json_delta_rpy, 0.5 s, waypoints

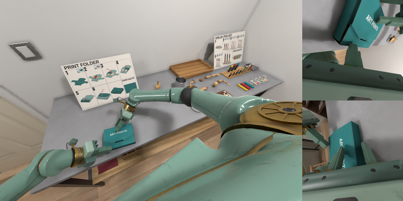R 458 -20 37, -20 76 -61, 83 -20 -52, 44. L 360 58 45, 0 -72 -70, 4 -70 72, 0. Base. Camera 127 -42 582, 55 -35 -76, -54 -84 0

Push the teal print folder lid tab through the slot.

{"right": {"position": {"x": -1.0, "y": -0.1, "z": -4.8}, "rotation": {"roll": -0.1, "pitch": -0.1, "yaw": 0.0}}, "left": {"position": {"x": -1.2, "y": -0.2, "z": -3.9}, "rotation": {"roll": 0.2, "pitch": 0.3, "yaw": -0.1}}, "base": {"forward": 0.1, "left": -0.1, "turn_left": 0.0}}
